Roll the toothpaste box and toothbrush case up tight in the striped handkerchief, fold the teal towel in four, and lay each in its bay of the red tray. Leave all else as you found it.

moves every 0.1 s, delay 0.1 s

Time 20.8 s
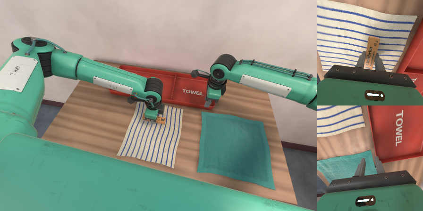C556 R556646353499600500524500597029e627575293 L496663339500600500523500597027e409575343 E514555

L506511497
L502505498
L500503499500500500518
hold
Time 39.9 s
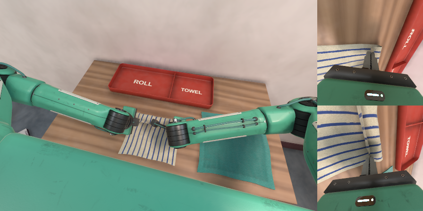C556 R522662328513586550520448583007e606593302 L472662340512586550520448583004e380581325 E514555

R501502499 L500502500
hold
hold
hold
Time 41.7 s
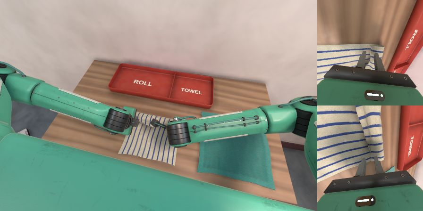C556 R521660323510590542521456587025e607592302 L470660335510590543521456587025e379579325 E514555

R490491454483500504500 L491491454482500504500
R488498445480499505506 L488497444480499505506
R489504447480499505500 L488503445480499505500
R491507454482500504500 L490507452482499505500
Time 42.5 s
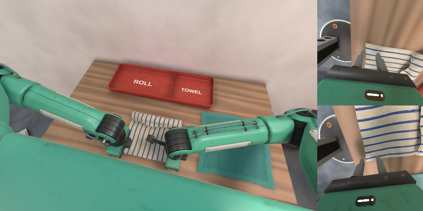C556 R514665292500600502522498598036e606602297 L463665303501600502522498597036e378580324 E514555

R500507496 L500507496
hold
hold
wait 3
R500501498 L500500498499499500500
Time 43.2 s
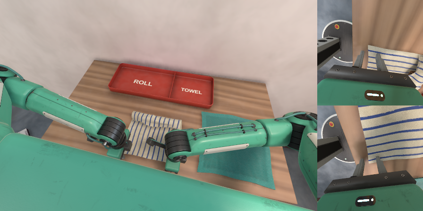C556 R513666291500600500522500598036e606603297 L463667302500600501522499597036e379581324 E514555

R500502498 L500501497
R500502498 L500502498
R500502499 L501502499
R501502499 L501502499
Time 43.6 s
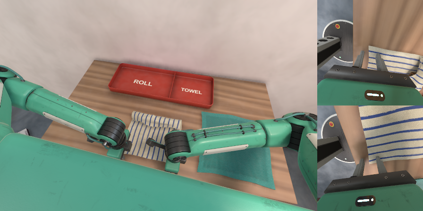C556 R513668290500600500522500598036e606603296 L463668302500600500522500598036e379581324 E514555

R501501500500500500491 L501502499500500500491
R501500501 L501501501
R501500503500500500491 L501500502500500501491
R502500505 L501500504
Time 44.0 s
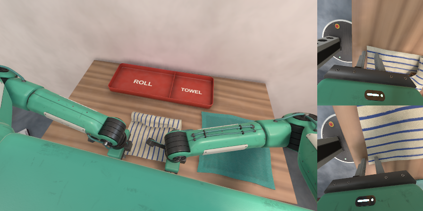C556 R513668291500600500522500598018e606603296 L463668303500600500522500598018e379582325 E514555

R502500505500500500491 L501500504500500500491
R502500504 L502501504
R502501504500500500495 L501501504500500500495
R502502504 L501501505
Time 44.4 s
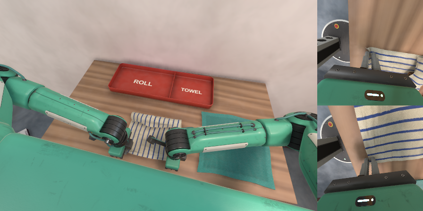C556 R514668294500600500522500598002e607603297 L464668305500600500522500598002e379581325 E514555

R502502504 L501502505
L501502503
hold
hold
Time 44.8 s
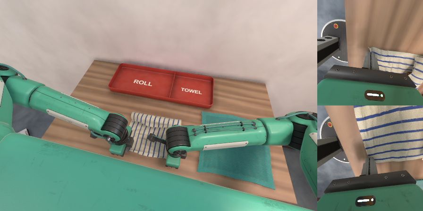C556 R514668295500600500522500598002e607602297 L464668306500600500522500598002e380581325 E514555

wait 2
R501496501499500499500 L500496501499500500500
R501489502498500500500 L500489503498501501500
R501477504497500501500 L501476505496501501500
R503466507495500501500 L502465507495500502500
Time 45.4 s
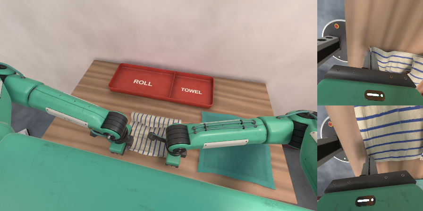C556 R515665296500600497522503597002e608600297 L464665307499600497522503597002e379578325 E514555

R504460511493500501500 L503460512494500502500
R505460516492500501500 L504460517493500502500e501474506
R506462522492500501500 L506462523492500502500e505474508
R507465526493500501500 L507465527492500503500
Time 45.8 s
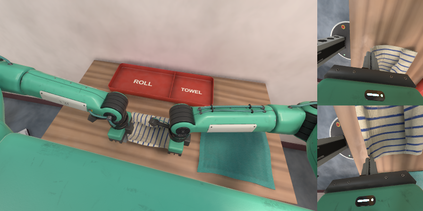C556 R516651301498599489522512597002e610593300 L465650312498599489522511597002e378570327 E514555

R508470530493500501500 L508470530492500502500
R508474534493500502500 L508474533492500502500
R509479537492501502500 L509479536493500502500
R510484539492500501500 L510484539493500502500
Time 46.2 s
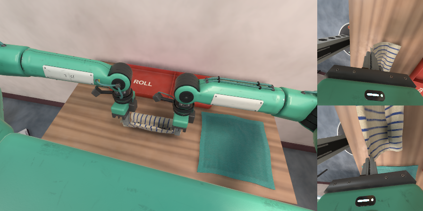C556 R519636316495597476521525595002e611584303 L469636327494597476521525594002e383562331 E514555

R510491540493500501500 L510490541493500502500
R510496541493500502500 L510496542493500502500e526499516
R510503541493500502500 L510504541493501502500e530502517
R510509540493500501500 L510510540493500502500e530505516
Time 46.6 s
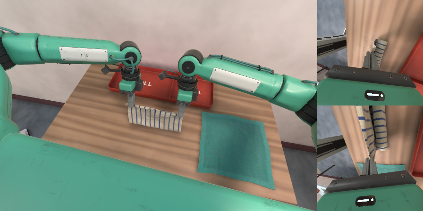C556 R523633334492593464520537591002e607582306 L473633345492593465521536591002e393561337 E514555

R510517537493500501500 L509517537493500502500
R509523533493500501500 L508523534493500502500
R507529528494500501500 L507529528493500502500
R506534523495500501500e472510507 L506534523494500502500
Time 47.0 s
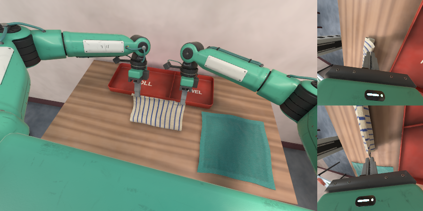C556 R526639348490589455520546586002e600584308 L476639359490589455520546587002e402564342 E514555

R505534515496500501500 L504534515496500502500
R503531509497500500500 L503531508498500501500
R502529503 L501529503
R501527501 L500527501
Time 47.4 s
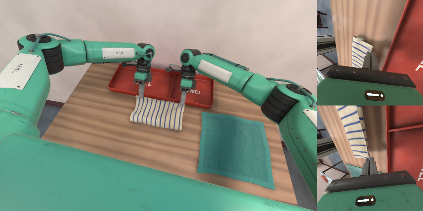C556 R528655355489584448519554582002e588590310 L478655367488585448519553583002e415575344 E514555

R501521500 L500521500
R501514499501500500520 L501513499500500500520
R501507499 L501506499
L501502499
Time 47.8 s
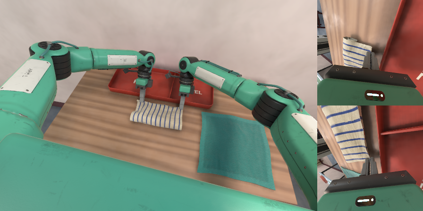C556 R528664356489585448519553583022e586594309 L478664368488585448519553582021e417579344 E514555

R500500499 L500500499
hold
hold
hold
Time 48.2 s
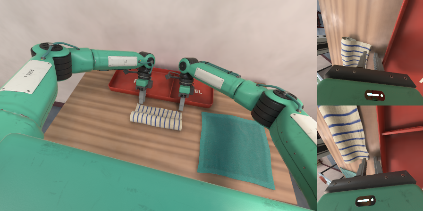C556 R528664356489585448519553583022e586594309 L478664368488585448519553583022e417579344 E514555

hold
hold
L501498499
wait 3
R501493499502500500500
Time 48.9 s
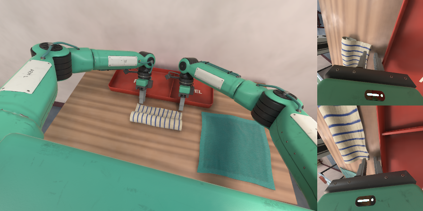C556 R528664356489585448519553583022e586594309 L478664368488585448519553583022e417579344 E514555

R502486500505500500500 L500498499
R504476499508500499500e520485500 L501492499503500500500
R508469494510500499503 L502485500506500499500
R517468481508500499500 L504474498509501498500
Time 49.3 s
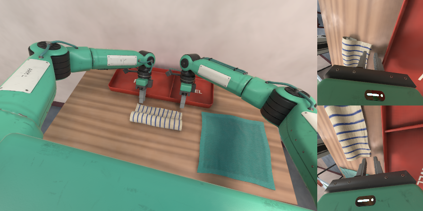C556 R530655355490590458520543588025e595588308 L478661368489587452519549585022e415577344 E514555

R527472468505501499503 L509467493510501498503
R534483459506501499500 L519467479508500498500
R538493455507500499500 L529475464505500498507
R539500453506500499500e551495464 L535486455506500498500e507493503
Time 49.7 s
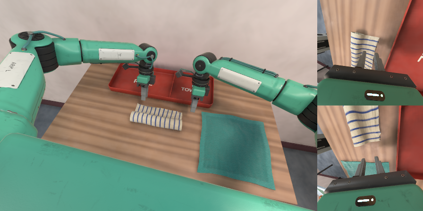C556 R541648343492594467521534591028e612585301 L484650362491592462521539590029e410570344 E514555

R540502452506500498505 L538495452508500498500
R539502453505500498500 L538501451508500498500
R538503453505500499500 L538502450507500498505
R538503453505500499500 L539502450507501498500
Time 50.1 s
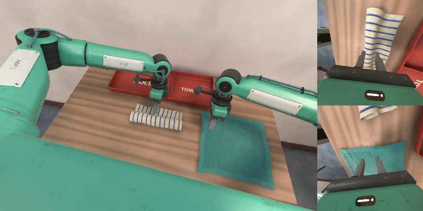C556 R560649321494597477522524595033e638583279 L502648340494596474522527594034e417569346 E514555

R539502453505501499504 L539502450506501498500
R539502453506501499500 L538502450506500498500
R538502453506500498503 L538502451506500498505e547505504
R537502454505500498500 L538502451507500498500
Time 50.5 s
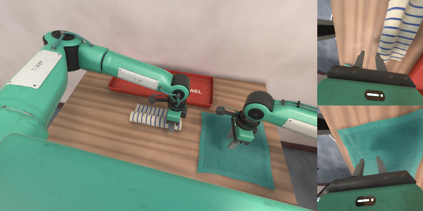C556 R577650302496599486523514596040e653579254 L519650319496599483523517596039e434572349 E514555

R537502454505500499500 L538502451507500498500
R536502456506500499500 L537503452507500498500
R535503457507500498504 L536503453507500498505
R529505463506500498500 L531506458506500498500
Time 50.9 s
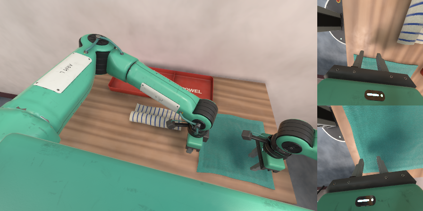C556 R593651283498600496523505597044e660570225 L535651298498600494524506597044e458576347 E514555

R523508470504500499500 L526509465505501498500
R518512477502500499500 L520512473504501499500
R515517481501501499500 L516516478502500499500
R511521485501501500500 L512521484501500499500
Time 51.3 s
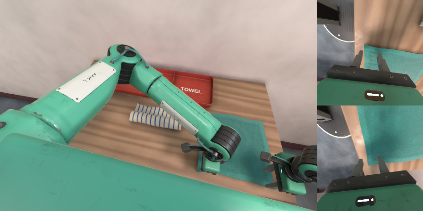C556 R602657272500600500524500597044e660564210 L545657286499600500524500597044e474581341 E514555

R508523489501500500500 L508524488501500499500
R505520492 L505521492
R502514495 L503516494
R500507497 L501508497
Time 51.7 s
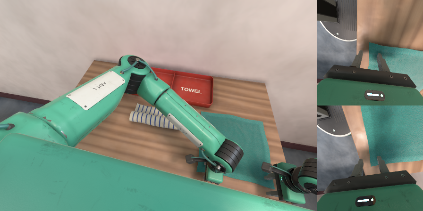C556 R605666268500600501524499597044e660565208 L548666282500600501524499597044e478587337 E514555

L499502498
hold
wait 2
L499499500501500500500
R499499500
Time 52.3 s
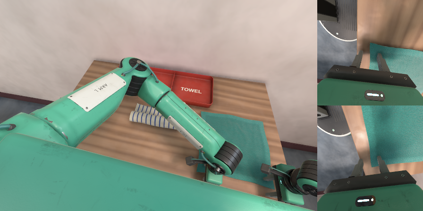C556 R605666268499600501524499597044e660565208 L548666282500600501524499597044e479587337 E514555

R498499500
hold
hold
hold
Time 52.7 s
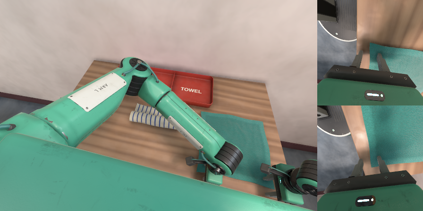C556 R605666268500600501524499597044e660565208 L548666282500600502524498597044e479587337 E514555

R500499501501500499500 L500500500
R500500503 L500501501499500499500
R500501504501500499500 L500502501
R500502502 L499502501
L499502500
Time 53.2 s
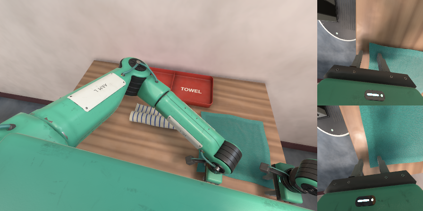C556 R605667270501600502524498597044e660566209 L549667283500600501524499597044e478588337 E514555

R499501499 L499502500
R499501501500500500489 L499502501501499500489
R500500503 L500501504
R500499505501500500479 L500501505500500500485
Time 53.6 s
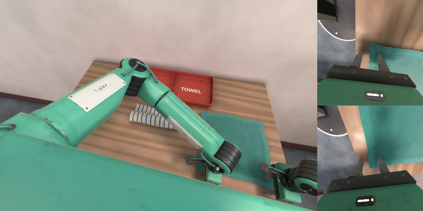C556 R606668270501600502524498597034e660566210 L549668283501600502523498597033e478588337 E514555

R500499506 L500501506
R500499506501500499490 L500501506501500499490
R501500506502500499500 L501502507502500499500
R501501506504500499494 L500502507504500499493
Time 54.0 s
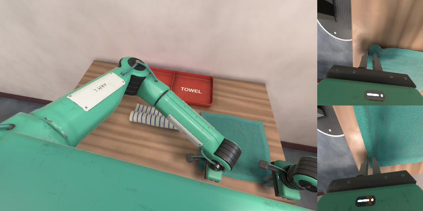C556 R606668272501600503524497597012e660567211 L549667285501600502524498597014e478587338 E514555

R501501506507500498494 L500501507507500499493
R501500504506500498495 L499501504507500499495
R500500501503500499500 L499501502
R499500500501500500500
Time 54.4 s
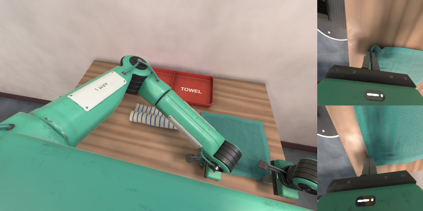C556 R607668275503599511524489596000e660567210 L550667288503599511524489597003e479586338 E514555

hold
hold
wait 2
R499495500495500501500
R499491500490500502540
